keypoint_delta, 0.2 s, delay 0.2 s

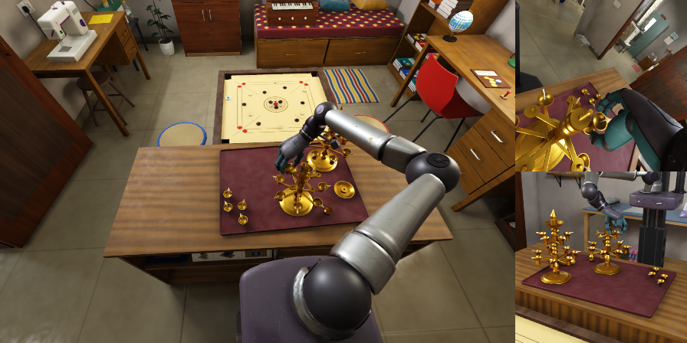R 118 702 519, -7 100 -3, -88 -8 -47, 41, tips 15 19 124, 24 75 125, 6 75 125, -10 40 66, -22 39 59. Base. Head -6 54. Camera 1717, 0 81 58, 100 0 0

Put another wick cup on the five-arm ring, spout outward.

R458453473506500497491499509t500499500i500501500m500500500r500500499l500500500 B500500500 E500500
